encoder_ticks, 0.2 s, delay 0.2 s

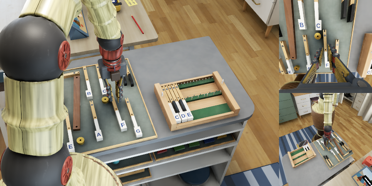R joints 10 26 40 90 0 24 152, 549 -92 802, -1 0 -100, 30 -95 0, 17. Torso joints 252. Base. Camera -278 -196 1754, 66 1 -75, 2 -100 1
2165,2346,2500,3075,2052,2321,3774,17,252,0,0,2048

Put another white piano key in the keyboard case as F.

2166,2366,2509,3063,2057,2299,3768,17,252,0,0,2048
